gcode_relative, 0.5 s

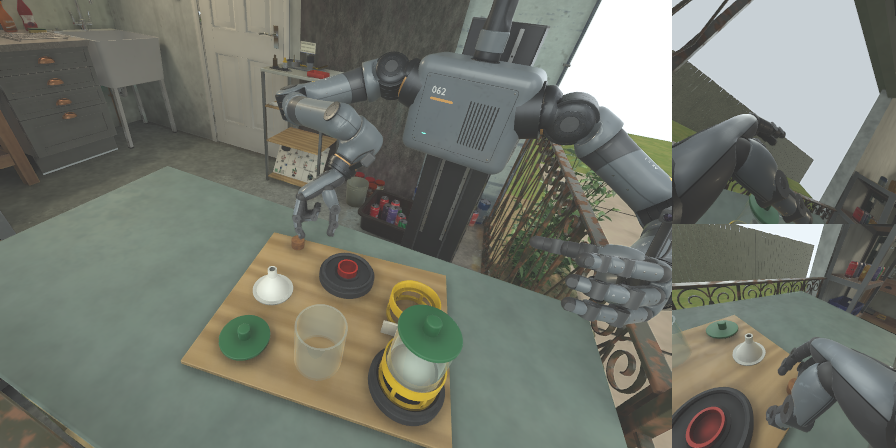R 521 -136 874, 29 31 -91, 65 -76 -6, 29, tips 17 15 124, 26 78 125, 6 43 75, -13 41 66. L 573 252 1072, 29 -96 -1, -88 -26 -39, 96, tips 17 13 122, 29 -106 124, 6 -107 125, -18 -107 121. Camera 947 170 1286, -69 -41 -60, -57 82 9

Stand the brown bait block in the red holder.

T1 G91 G1 X-4.2 Y-46.5 Z-12.8 A-0.1 B0.2 C-11.6 S30.4
T1 M100 (thumb) -0.1 -1.3 0.0
T1 M100 (index) -0.3 0.6 -1.0
T2 G91 G1 X0.1 Y-0.4 Z0.0
